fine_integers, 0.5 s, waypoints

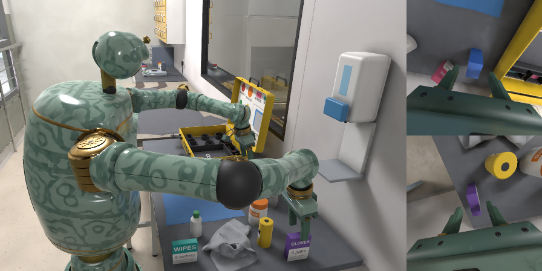R 604 -233 107, 14 0 -99, -4 100 0, 55. L 606 235 99, 25 3 -97, -10 99 1, 66. Base. Camera 202 -849 663, 17 91 -38, 98 -18 3
60367,-23345,10724,-559,29967,-33,5465,60579,23524,9909,-1441,28817,281,6582,0,0,0

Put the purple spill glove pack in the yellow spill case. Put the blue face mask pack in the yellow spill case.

60877,-23265,6545,-595,29901,45,5465,61710,23596,5739,-1438,28773,270,6582,14,-21,-4
